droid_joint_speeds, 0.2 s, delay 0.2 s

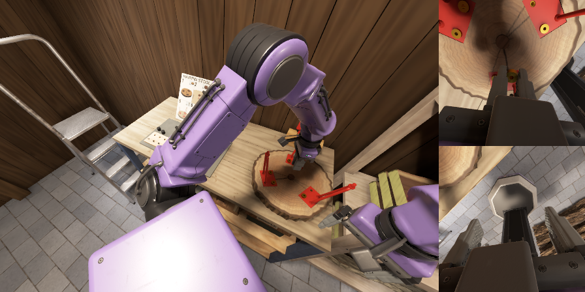R joints 139 27 65 119 104 87 -129, 356 -44 277, 0 0 -100, 0 -100 0, 94. L joints 143 -3 4 95 23 -55 -30, 533 182 167, 0 -11 -99, -69 -72 8, 16. Torso joints 792. Base. Head 58 49. Camera 91 66 665, 35 56 -75, 85 -53 0

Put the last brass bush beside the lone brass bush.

[0.00, 0.00, 0.00, 0.00, 0.00, 0.00, 0.01, 0.00, -0.48, -0.05, 0.31, -0.50, -0.37, 0.04, -0.79, 1.00, 0.000, 0.000, 0.000, 0.00, 0.00, 0.00]
